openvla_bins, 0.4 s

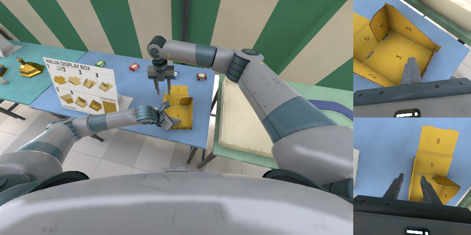R -76 -151 705, 0 52 86, 100 0 0, 53. L 11 25 713, 56 14 82, 59 62 -51, 0. Base. Head -1 59. Camera 646, 0 -51 -86

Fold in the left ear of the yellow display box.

107 134 172 127 129 127 117 128 128 128 128 128 128 1 128 128 128 128 128
